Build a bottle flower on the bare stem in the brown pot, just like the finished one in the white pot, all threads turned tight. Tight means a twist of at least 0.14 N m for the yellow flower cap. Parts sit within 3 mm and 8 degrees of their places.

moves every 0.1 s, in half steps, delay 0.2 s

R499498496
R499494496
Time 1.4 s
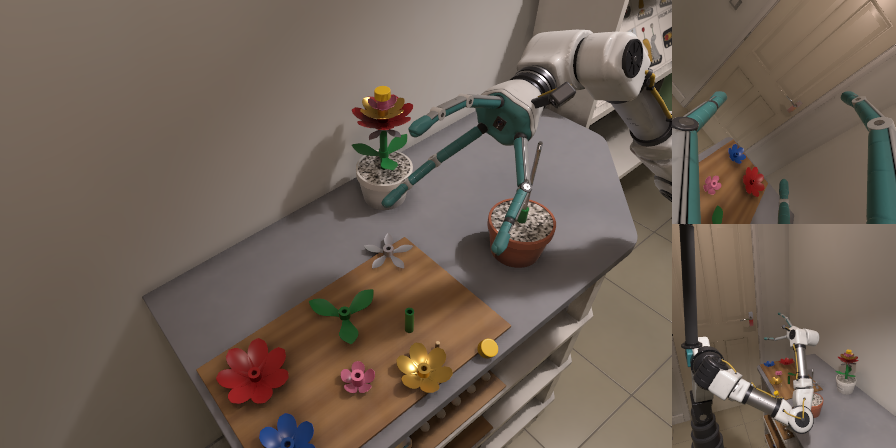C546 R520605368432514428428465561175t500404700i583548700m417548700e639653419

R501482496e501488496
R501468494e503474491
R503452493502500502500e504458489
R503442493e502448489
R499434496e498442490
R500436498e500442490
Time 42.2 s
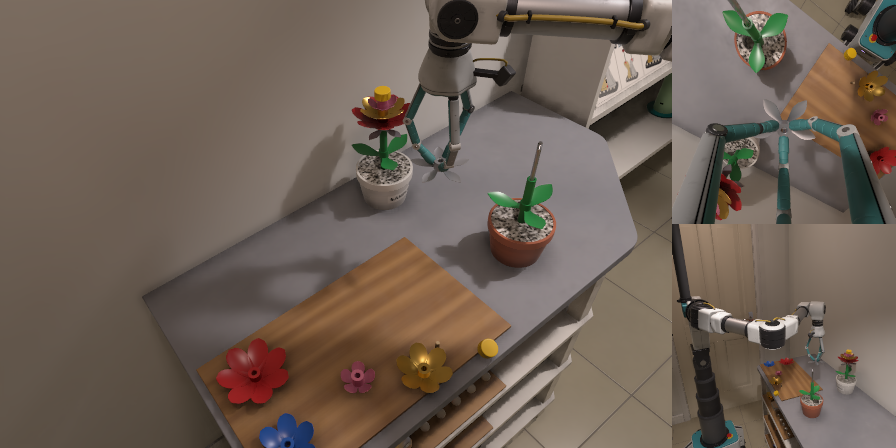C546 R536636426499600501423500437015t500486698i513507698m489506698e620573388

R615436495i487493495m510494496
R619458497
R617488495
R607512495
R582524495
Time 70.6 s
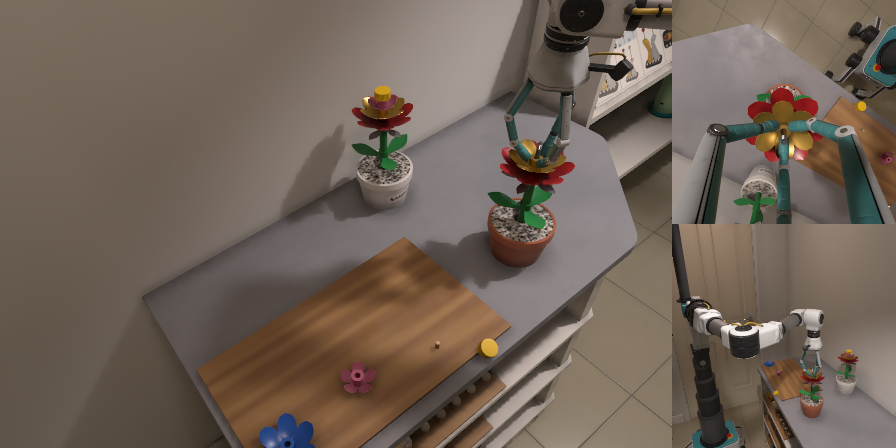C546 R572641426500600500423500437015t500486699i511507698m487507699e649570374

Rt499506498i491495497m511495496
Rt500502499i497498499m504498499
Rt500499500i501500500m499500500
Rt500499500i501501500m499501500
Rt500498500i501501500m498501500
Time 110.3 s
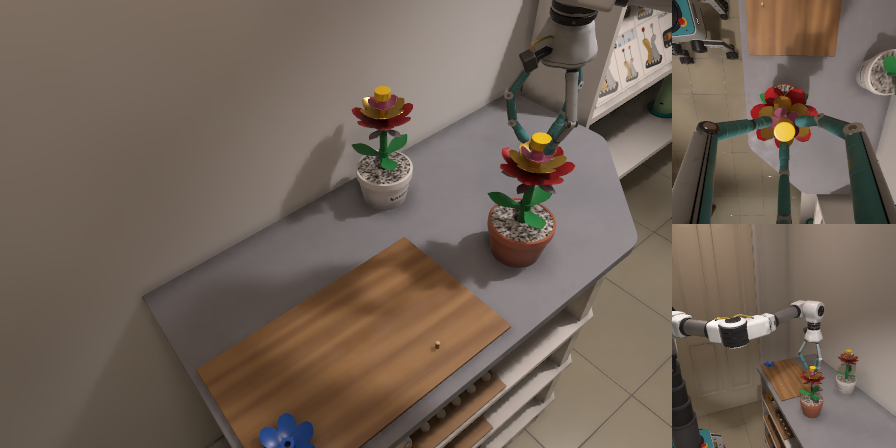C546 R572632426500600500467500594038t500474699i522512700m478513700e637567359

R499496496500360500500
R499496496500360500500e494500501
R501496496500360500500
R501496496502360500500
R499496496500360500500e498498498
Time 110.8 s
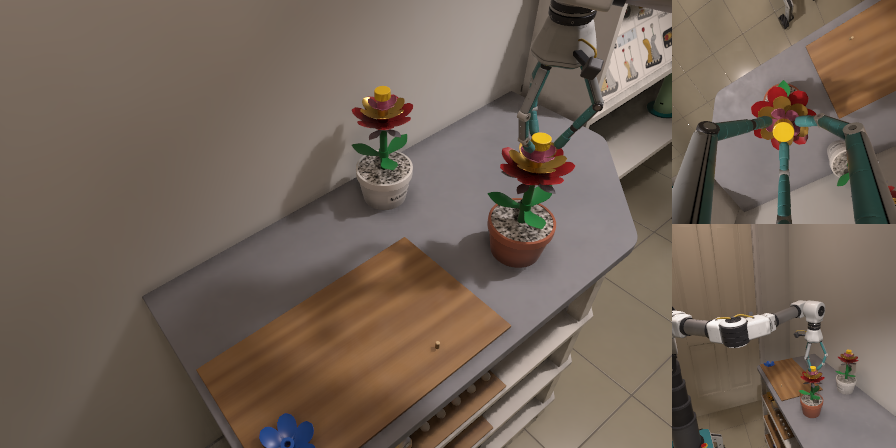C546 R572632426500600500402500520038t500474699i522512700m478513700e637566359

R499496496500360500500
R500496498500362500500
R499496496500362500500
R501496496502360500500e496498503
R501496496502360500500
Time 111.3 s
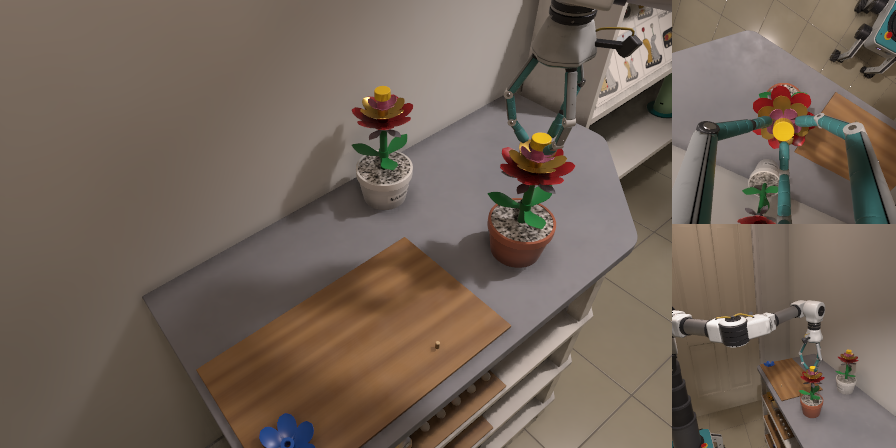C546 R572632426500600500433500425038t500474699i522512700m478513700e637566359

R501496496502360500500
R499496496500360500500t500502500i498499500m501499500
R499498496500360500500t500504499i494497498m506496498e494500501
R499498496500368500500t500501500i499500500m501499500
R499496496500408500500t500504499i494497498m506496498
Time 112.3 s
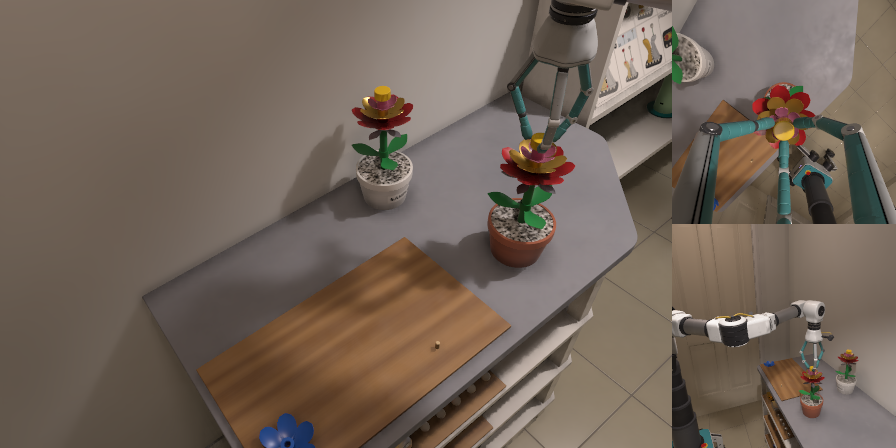C546 R572632426500600500574500433033t500477700i520512699m480511699e637566359

Rt500501500i499499500m501500500
Rt500507497i491495497m509495497
Rt500513495i483490494m517490494
Rt500518493i478487491m522488491
Ri480488492m520489492
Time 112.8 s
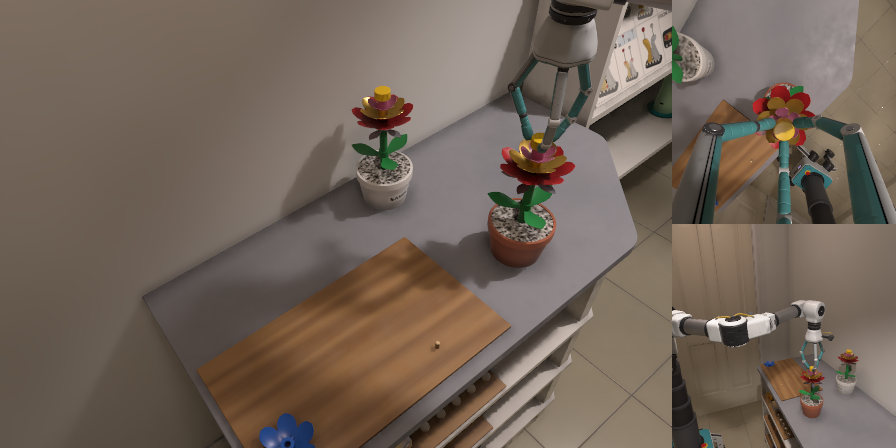C546 R572632426500600500574500433026t500481699i517510698m483509699e637566359

hold
Rt500516495m520488492
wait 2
R499494496502546500500
R499496496502592500500
R501496496500626500500e494502501
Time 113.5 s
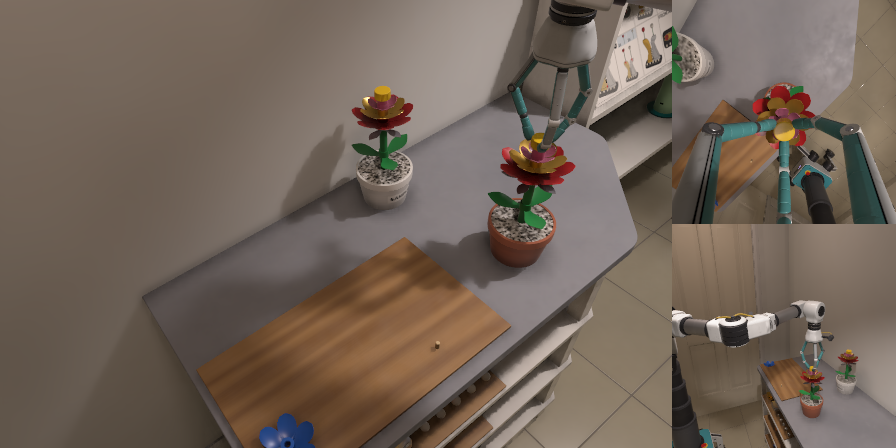C546 R572632426500600500570500428025t500482698i517509698m484510698e637566359

R501494496500636500500
R501494496500638500500
R501496496500638500500e494498501
R501496496500640500500
R501494496500640500500m518487492
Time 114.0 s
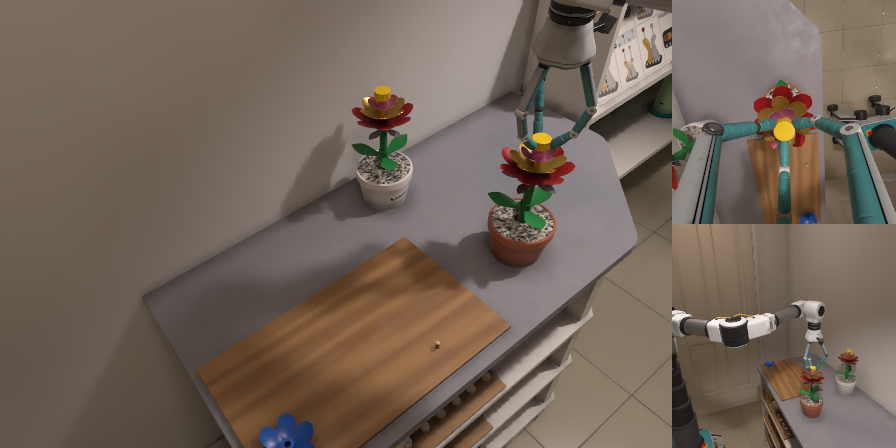C546 R572632426500600500479500402025t500482698i517509698m484510698e637566359

R501496494500640500500
R501496494500640500500e496502501
R501494496502640500500
R501494496502640500500
R499496496500638500500e492500501
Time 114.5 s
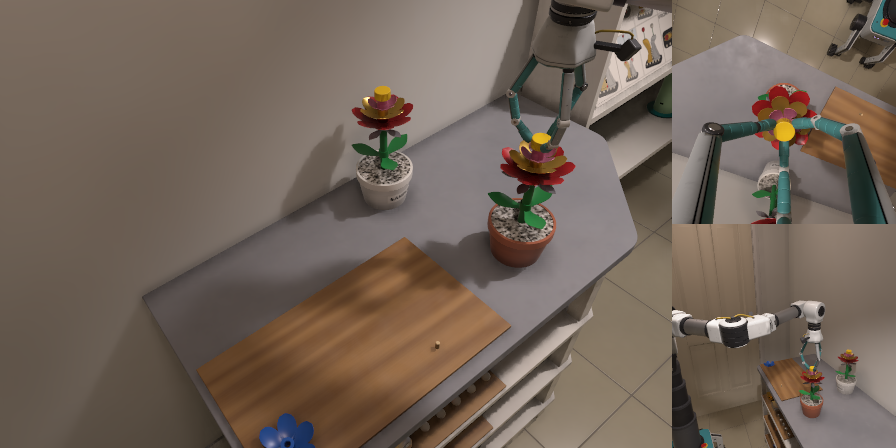C546 R572632426500600500405500469025t500482698i516510698m484509698e637566359

R501496494500638500500
R501494494500640500500
R501494494500640500500
R499496496500640500500e496500499
R499496496500640500500
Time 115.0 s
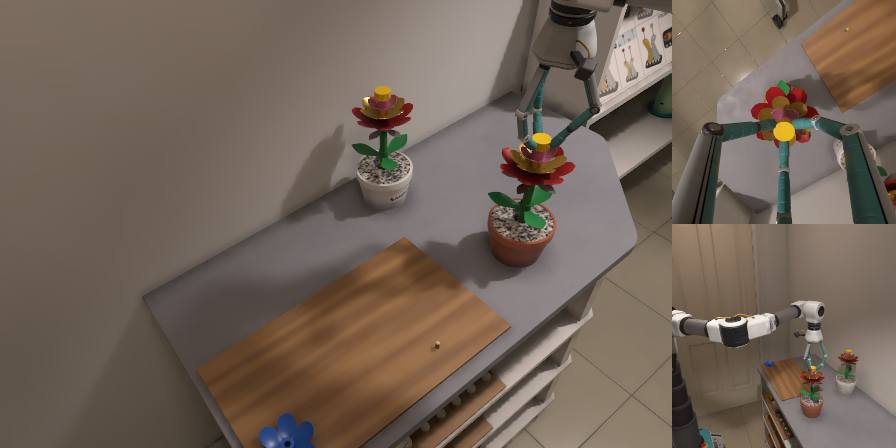C546 R572632426500600500425500566025t500482698i517510698m484510698e637567359

R499494494502640500500
R499496494502640500500
R501496494502638500500e498500500
R501496496500638502500
R501494496500640502500
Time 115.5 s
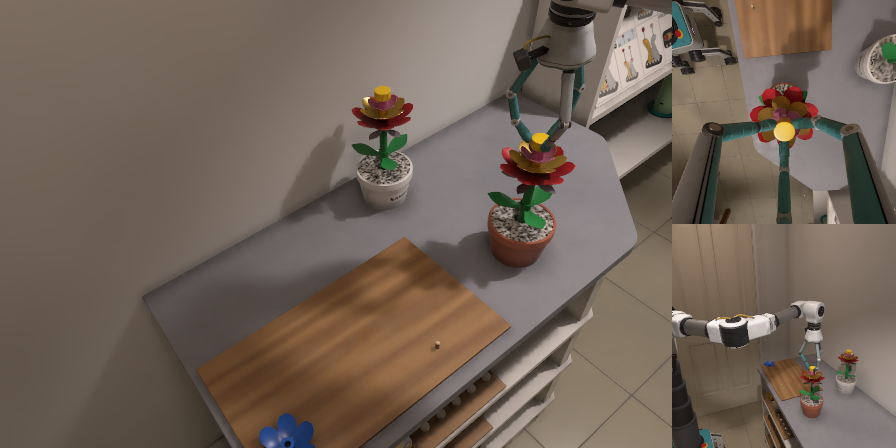C546 R572633426501600500519500598025t500482698i517510698m484510698e637567359

R501496496500640502500t500515496i479488492m519486492
R499496496500640500500e492500501
R499496496500640500500
R499496496500640500500
R499496496500632500500
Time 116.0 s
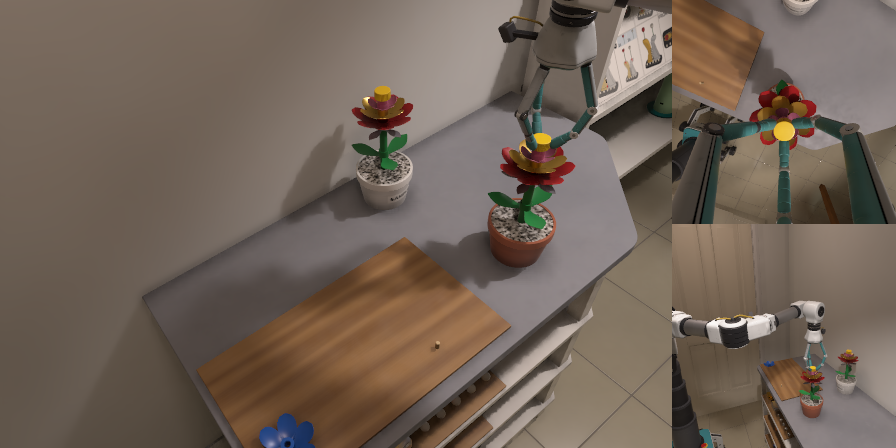C546 R572632426500600500594500534025t500481699i517509698m484509698e637567359

R499496496500592500500
R499496496500548500500
hold
hold
hold
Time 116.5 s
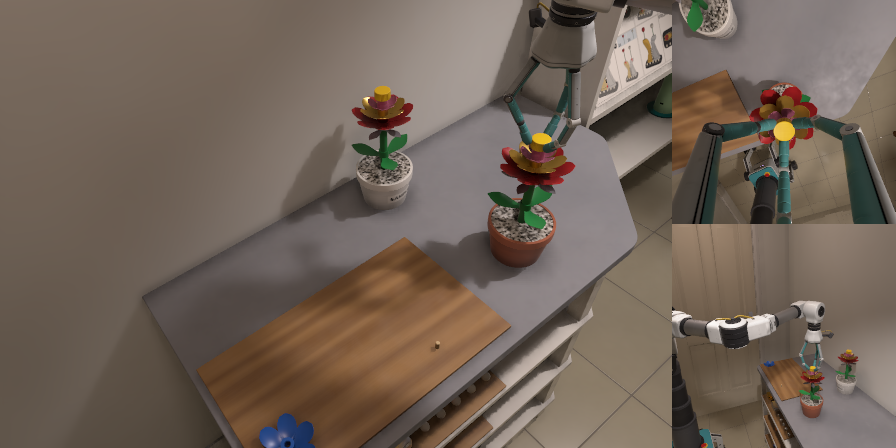C546 R572633426500600500596500473025t500481699i517509698m484509698e637568359

hold
Rt500508498i489495497m509493497
Rt500501500i500500501m500500501
Rt500499500i501500500m499500500
Rt500498500i501501500m499500500
Ri501501499m498500499
Rt500498500i502501500m498501500
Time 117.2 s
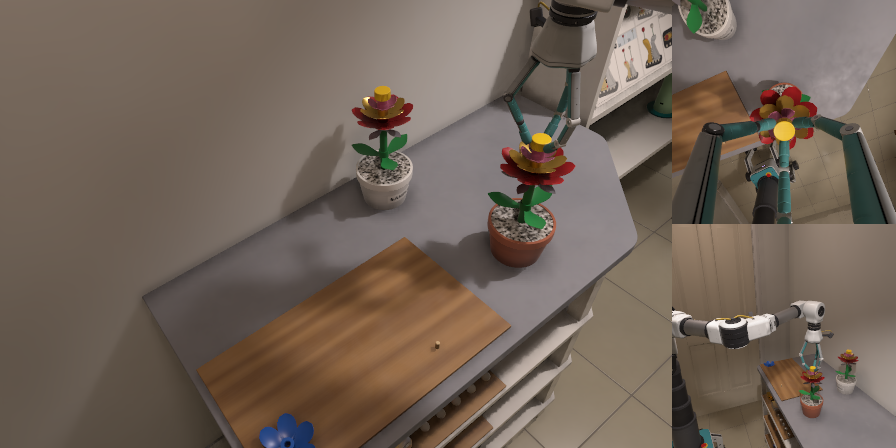C546 R572632426500600500596500473030t500479699i519511699m482510699e637568359

Rt500498500
Rt500498500m498501500
Rt500498500i501501500m498502500
Rt500498500i502501500m498502500
R501496496502476500500m498501501
R501496496502432500500i501501501e496494503
R501496496500392500500
R499496496500370500500
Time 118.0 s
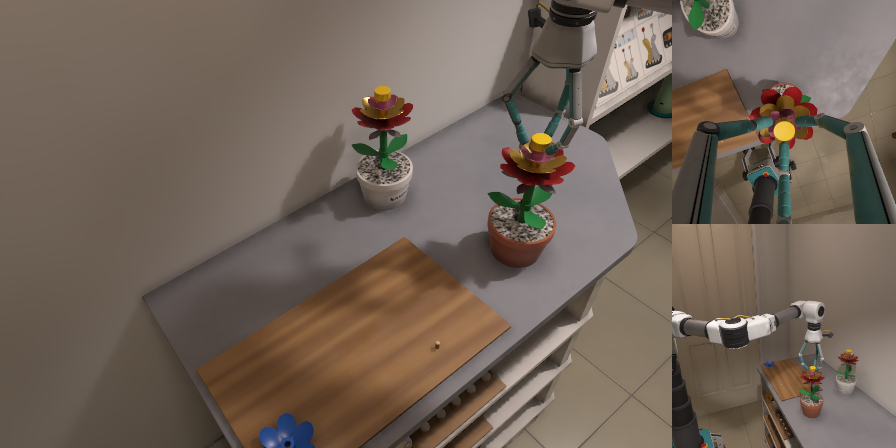C546 R572633426500600500599500487038t500475699i522512699m478513700e637567359

R499496496500364500500
R499498496500362500500
R501496496500360500500e494500501
R499496496500360500500
R499496496502360500500
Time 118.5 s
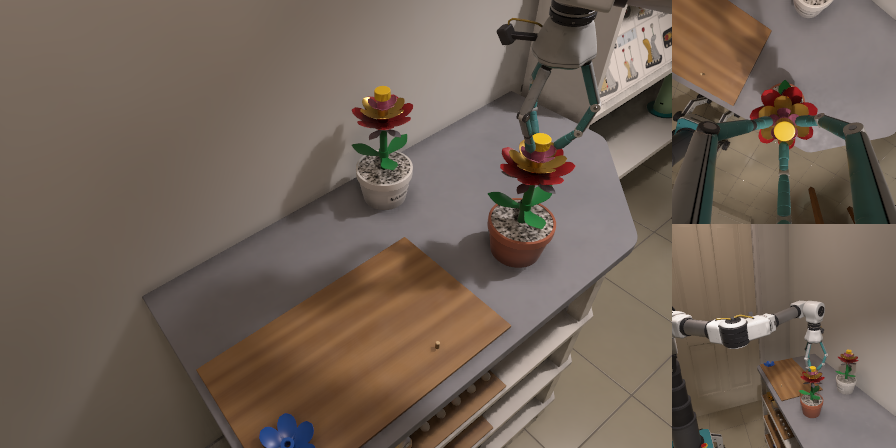C546 R572632426500600500565500576038t500475699i522513700m478513700e637567359

R499498496502362500500e498496500
R501498496500362500500
R501496496500362498500
R501496496500360498500
R499496496500360500500
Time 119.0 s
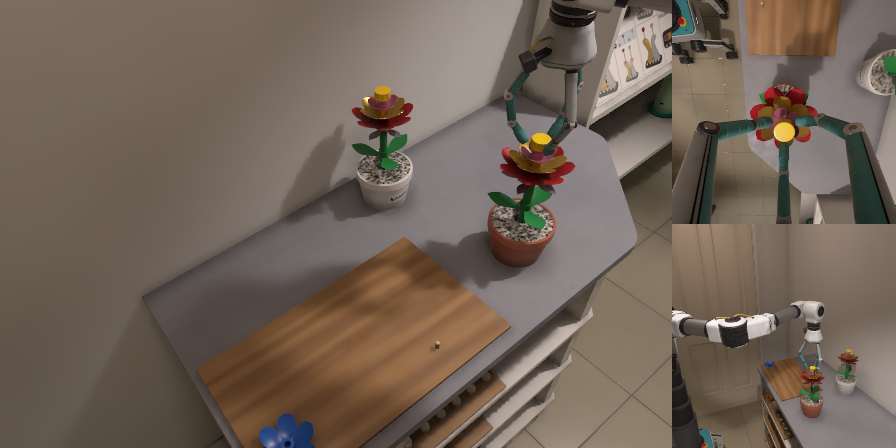C546 R572632426500600500467500595038t500475699i522513700m478513700e637566359

R499496496500360500500e496496501
R499496496500362500500
R499496496500362500500
R499498496500360500500
R501498496500360500500
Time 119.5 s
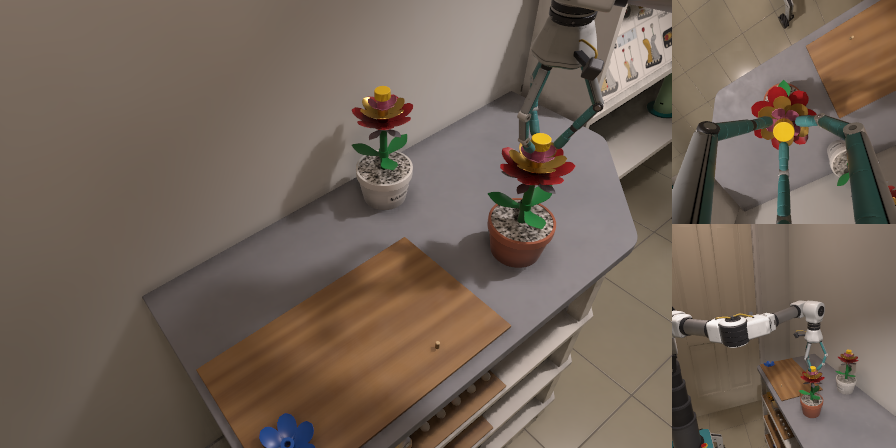C546 R572632426500600500402500520038t500475699i522513700m478513700e637566359

R501498496500360500500e496496501
R501496496502362500500
R499496496502362500500
R499496496502360500500
R499496496500360498500
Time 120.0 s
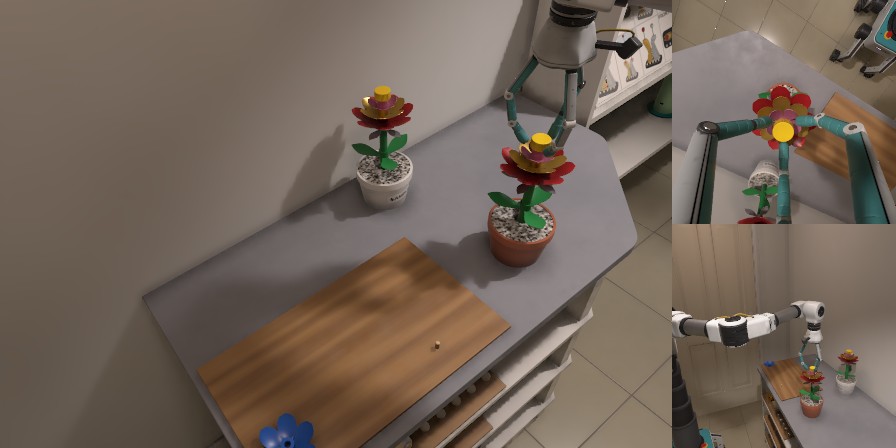C546 R572632426500600500433500426038t500475699i522513700m478513700e637566359

R499496496500360500500e494496501
R499496496500362500500
R501496496500362500500t500501500i497499499m503499499
R501496496502360500500t500506498i490494497m510495497
R500498498500384500500t500501500i497498499m503499499
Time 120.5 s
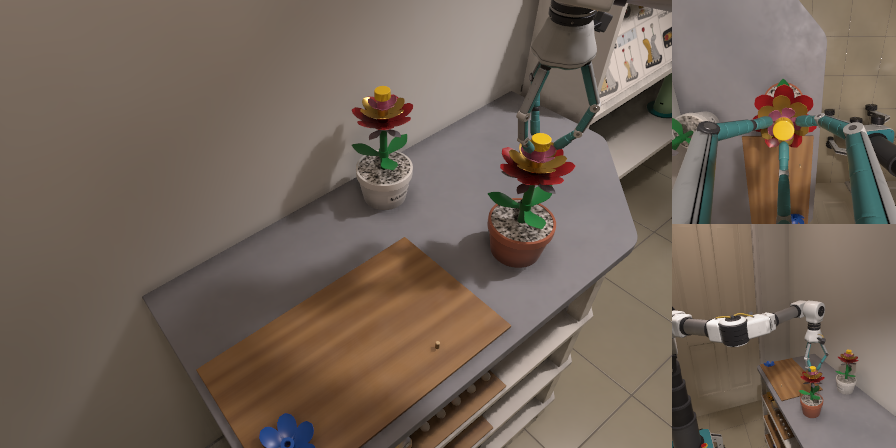C546 R572632426500600500530500405037t500475699i522512700m478512700e637566359

R499498496500430500500t500507499i491495498m508495498
R499496496500470500500t500498502i504501502m496502502
Rt500498501i505502501
Rt500504499i495496498m505498499
Rt500513496i483490494m517491494
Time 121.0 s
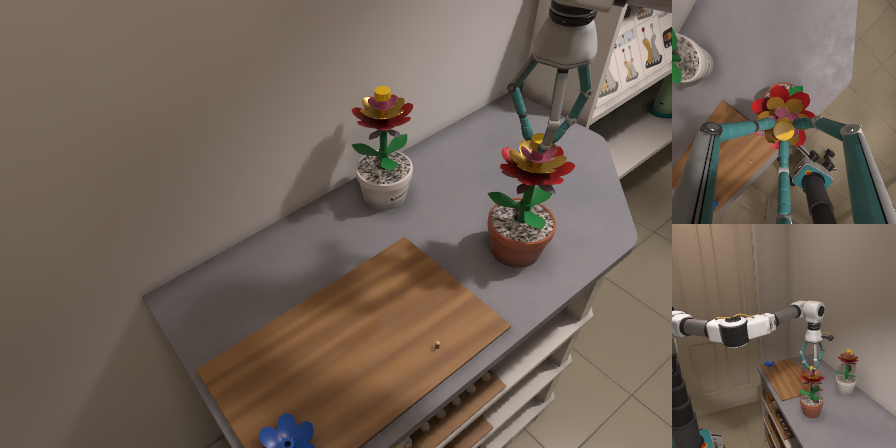C546 R572632426500600500574500432032t500477700i519511700m481511700e637566359

Rt500518494i476486491m524486491
Rt500511497i485491495m514492495
hold
hold
R499496496500546500500i486491495e498496498
R499496496500592500500
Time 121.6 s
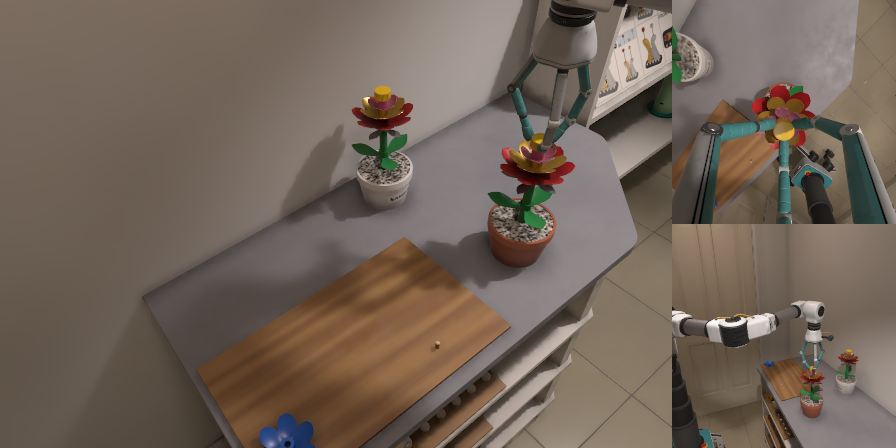C546 R572632426500600500574500432025t500480698i516510699m484509698e637566359

R499496496500626500500
R499496496500636500500
R500496498502640500500t500512497i482490494m514490495e494502501
R500496498502640500500t500514496i480489493m517488494
R500496498500640500500t500516495i478488492m519487493
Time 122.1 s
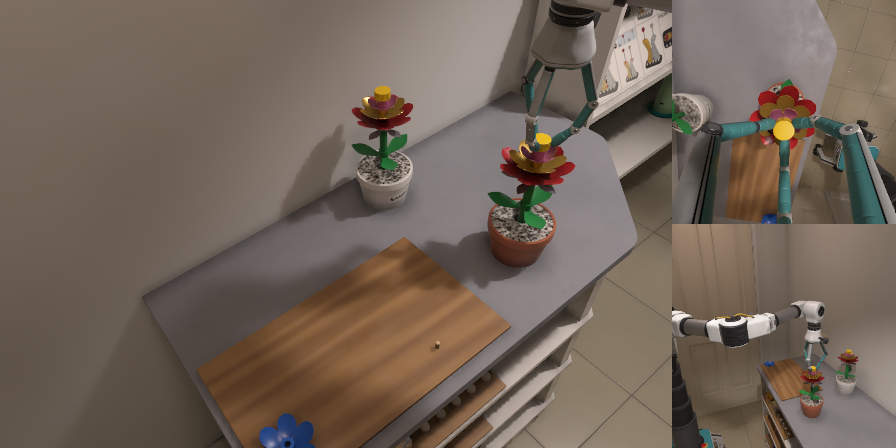C546 R572632426500600500510500401025t500480698i517509699m485510698e637566359

R499496496500640500500i478487491m519487492e492500501
R500496498500640500500
R500496498500638500500
R501496496500638500500
R501496496500640500500e494502501
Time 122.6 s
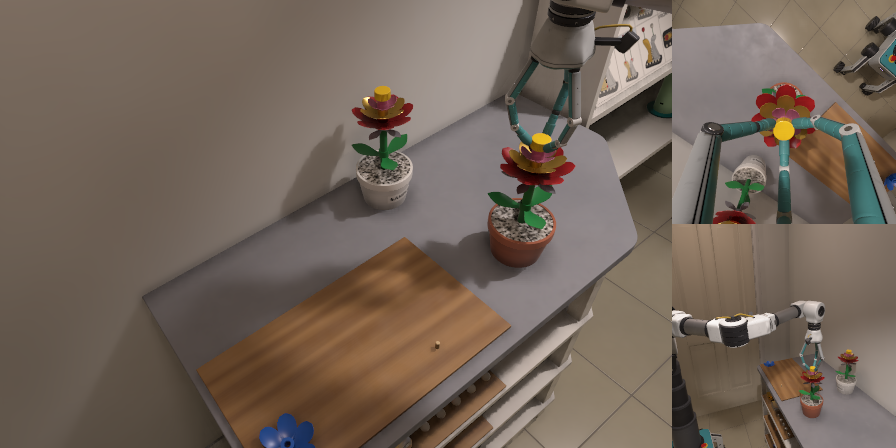C546 R572633426500600500419500441024t500481698i517509699m485509699e636566359

R501496496500640500500
R501496496500640500500
R501496496500640500500e494500501
R501496496500640500500
R501496496502640500500
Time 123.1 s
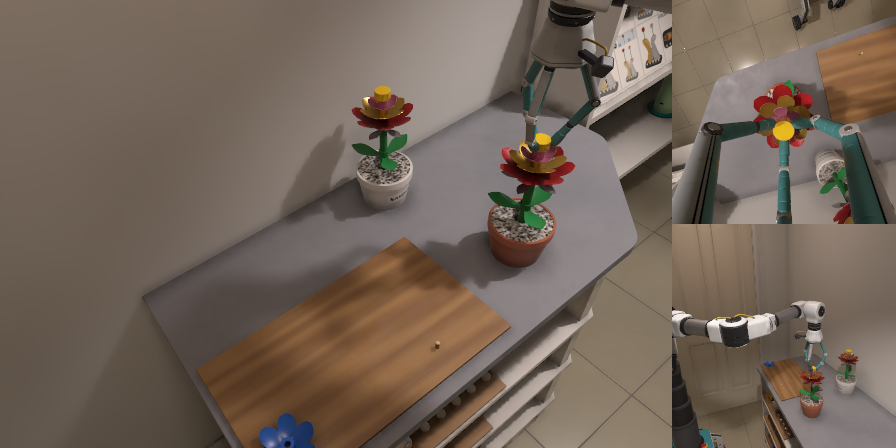C546 R572633426500600500408500540024t500481698i516509699m485509699e636567359

R501496496502638500500e496504501
R501496496500638500500
R501496496500640502500e496498503
R501496496500640502500t500515495i478488491m518486492
R501496494500640500500
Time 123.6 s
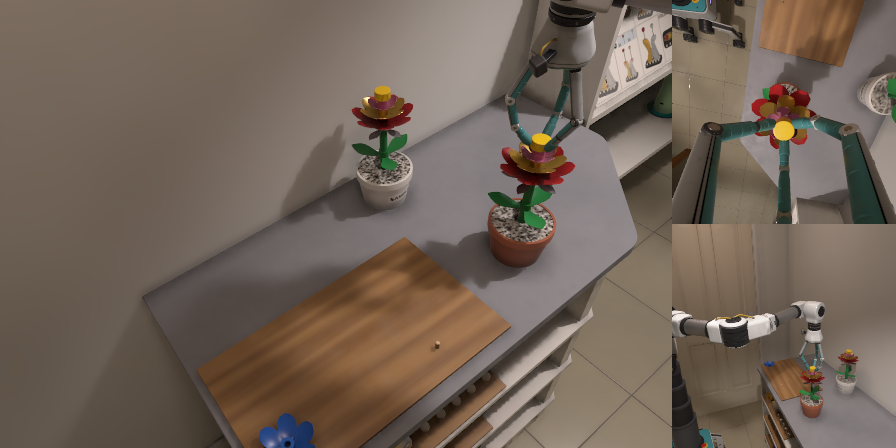C546 R572633426500600500488500599024t500481698i516509699m485509699e636567359

R499496494500640500500
R499496494500640500500e494504501
R499496494502640500500
R499496494502638500500
R499496494500638500500e494502501
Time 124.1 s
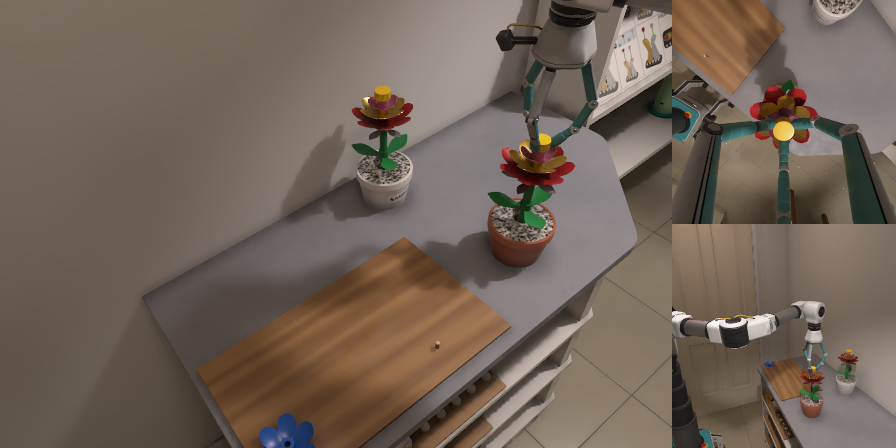C546 R572633426500600500580500560024t500481698i516509699m485509699e637567359

R499496496500632500500
R499496496500594500500
R499496496502550500500
hold
hold
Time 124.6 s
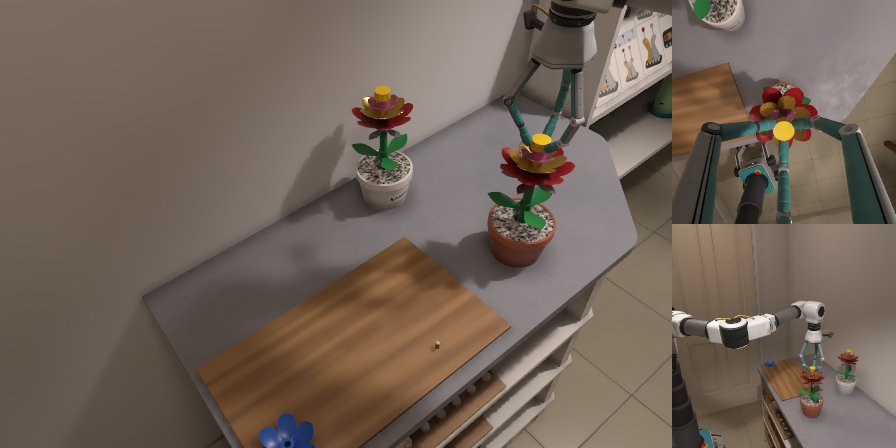C546 R572633426500600500597500476024t500481698i516509699m484509699e637568359

Rt500512496i482489493m515489494
Rt500509497i485491494m512491495
Rt500505499i492495498m506496498
Rt500501500i499500500m501500500
Rt500499500i501501500m499500500
Rt500499500i501501500m499500500
Rt500498500i501501500m498500500
Rt500498500i502501500m498501500
Rt500498500
Ri503501500m497502500
Rt500499500i502501500
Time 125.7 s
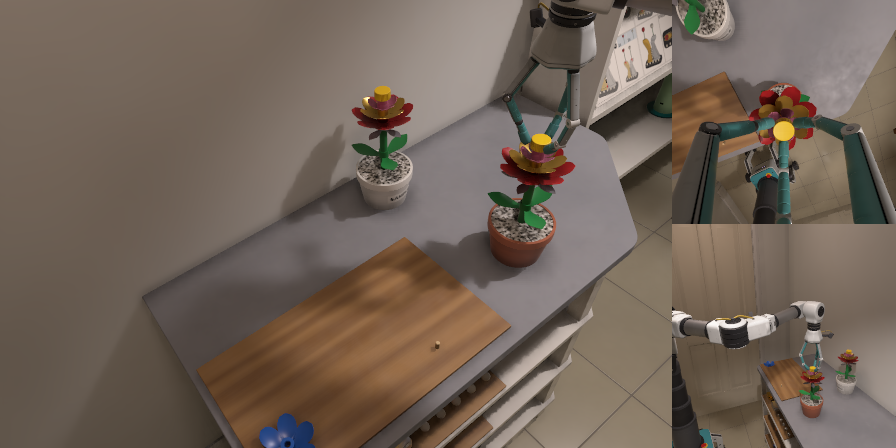C546 R572633426500600500596500472032t500477699i519511699m481510699e637568359

Rt500499500i502501500m498502500
R501496496500478500500t500498500
R499496496500436500500m499501500e496494501
R499496496500398500500t500499501
R499496496500378500500
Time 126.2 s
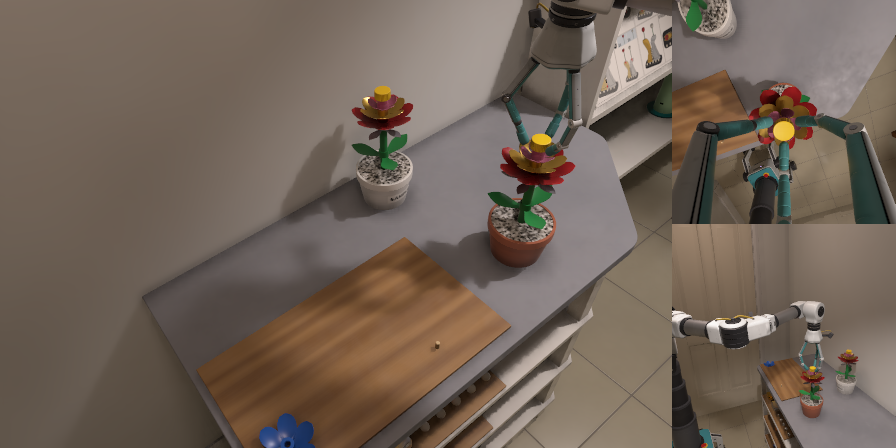C546 R572633426500600500599500485038t500474699i522512699m478513699e637567359

R501496496500374500500
R501498496500372500500
R502498498500372500500e496500501
R500498498500370500500
R500496498500370500500
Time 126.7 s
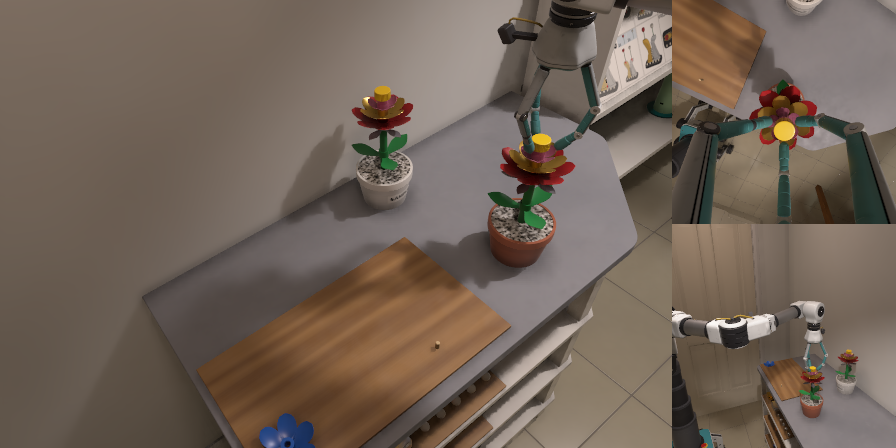C546 R572633426500600500571500570039t500474700i522513699m478513699e637567359

R499496496500370500500
R499496496500372500500e494498501
R499496496500372500500
R499496496500372500500
R499496496500370500500
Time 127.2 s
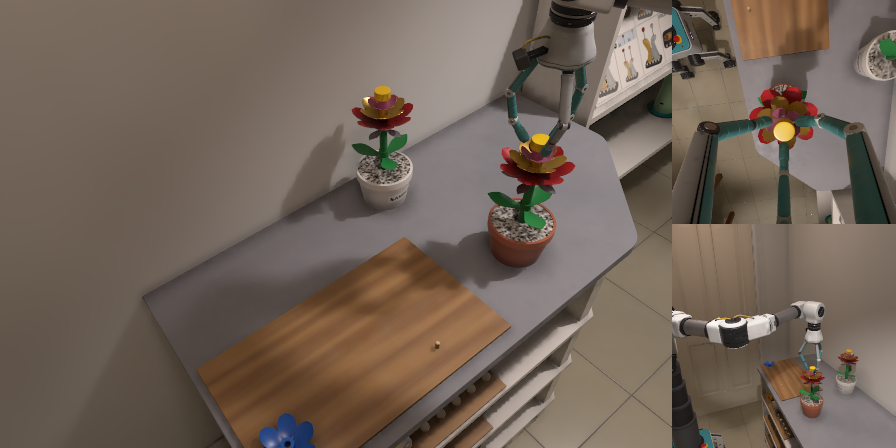C546 R572633426500600500483500599039t500474700i522513699m478513699e637567359

R499498496500370500500e492500501
R499498496502370500500
R499496496502372500500
R501496496502372500500e494498503
R501496496500372498500
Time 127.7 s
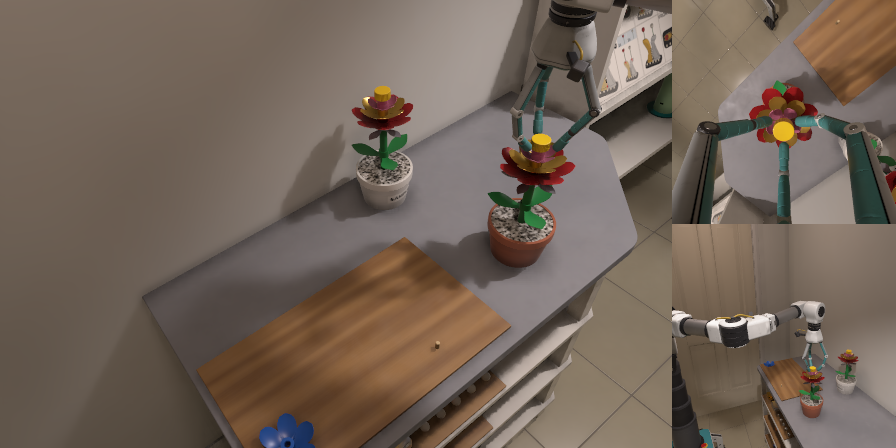C546 R572633426500600500409500542039t500474700i522513699m478513699e637567359

R501496496500372498500
R499496496500370500500t500502500i498499500m502499500
R499498496500370500500t500508498i491495498m509495498e494500501
R499498496500394500500t500502500i498499500m502499500
R499496496502436500500i501501501
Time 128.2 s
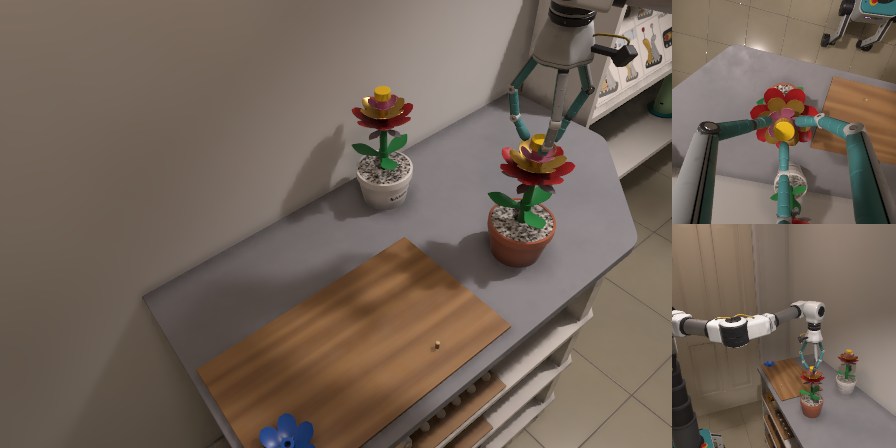C546 R572633426500600500414500449033t500477699i519511699m480512699e637567359

R499496496502472500500t500497501i504501501m497502501
hold
R501496496500498500500t500505500i496497500m504498500
Ri495498500m504498500
Rt500505500i495498500m504498500
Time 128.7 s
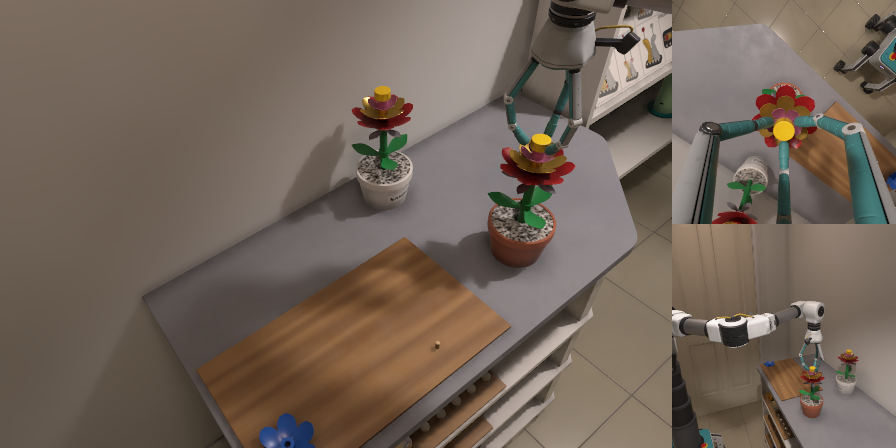C546 R572633426500600500432500427033t500478700i520511700m480512699e637566359

Rt500502499i498499499m501499499
R499498496t500508497i490494496m510494496
Rt500515495i482489493m518489493
Rt500519494i477486491m523487491
Rt500518494
hold
